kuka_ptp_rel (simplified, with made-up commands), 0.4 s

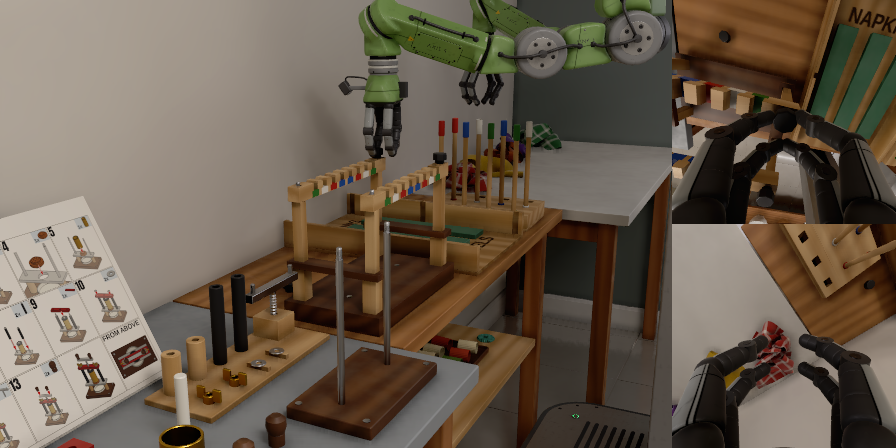R joints 21 -5 74 46 119 152 41, 504 -347 1037, 1 3 -100, 56 83 3, 33, tips 18 -25 146, 18 25 147, -18 24 146, -18 -25 147. L joints 25 -20 89 40 124 140 -159, 454 380 1019, -2 2 -100, 18 -98 -2, 19, tips 20 18 145, 18 -17 146, -18 -5 146, -18 4 146. Torso joints 804. Base. Camera -247 1824 1301, 47 -84 -26, -87 -49 -2

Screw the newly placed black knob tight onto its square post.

R: PTP_REL {A1 0.05, A2 -0.12, A3 0.10, A4 0.04, A5 -0.01, A6 0.03, A7 -0.06}
R: GRIP(32.9)
L: PTP_REL {A1 0.26, A2 -0.13, A3 0.95, A4 -1.25, A5 0.52, A6 -0.64, A7 -5.08}
L: GRIP(2.1)
L: SET_index({index_x 1.0, index_y -0.6, index_z 0.9})
